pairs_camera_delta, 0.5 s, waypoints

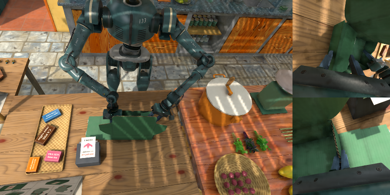R -211 188 1068, -8 91 41, -99 -3 -12, 3. L 33 141 1062, -58 67 47, -78 -30 -55, 51. Base. Camera 1023, 12 -57 -81

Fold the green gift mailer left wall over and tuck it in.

R: position x=-1 y=+1 z=+4 rotation rx=+0.1 ry=+0.0 rz=+0.1 grip=-2 | L: position x=-10 y=+10 z=+6 rotation rx=+0.8 ry=+11.5 rz=-7.1 grip=-3 | base forward=+0 left=+0 turn_left=+0.0
